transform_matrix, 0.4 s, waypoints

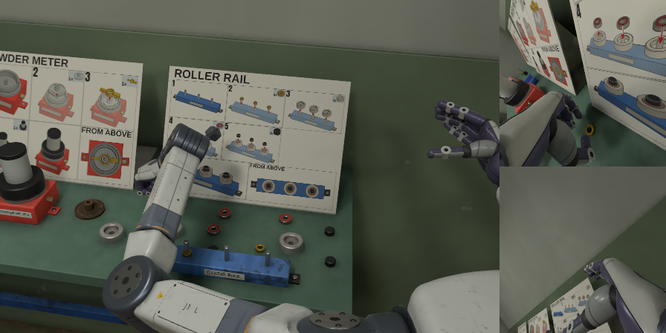R 499 -33 1179, 38 92 4, 87 -38 31, 96, tips 15 -12 123, 21 106 124, 4 106 125, -13 107 122, -28 104 102. L 657 495 903, 0 0 -100, -64 -77 0, 18, tips 17 -24 107, 17 -69 108, 6 -44 74, -10 -40 66, -21 -39 59. Base. Camera -279 346 1640, 82 -4 -57, -4 -100 2
right matrix: -0.298 0.875 0.382 0.499 0.082 -0.375 0.923 -0.033 0.951 0.307 0.040 1.179; gripper: 0.096; thumb: 0.015 -0.012 0.123; index: 0.021 0.106 0.124; middle: 0.004 0.106 0.125; ring: -0.013 0.107 0.122; little: -0.028 0.104 0.102
left matrix: 0.769 -0.639 0.001 0.657 -0.639 -0.769 -0.001 0.495 0.002 0.000 -1.000 0.903; gripper: 0.018; thumb: 0.017 -0.024 0.107; index: 0.017 -0.069 0.108; middle: 0.006 -0.044 0.074; ring: -0.010 -0.040 0.066; little: -0.021 -0.039 0.059
base: 0.000 0.000 0.000

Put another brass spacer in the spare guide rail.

right matrix: -0.298 0.875 0.382 0.499 0.083 -0.375 0.923 -0.032 0.951 0.307 0.040 1.180
left matrix: 0.769 -0.639 0.002 0.656 -0.639 -0.769 -0.001 0.495 0.002 -0.001 -1.000 0.874; thumb: 0.017 -0.025 0.106; index: 0.016 -0.070 0.108
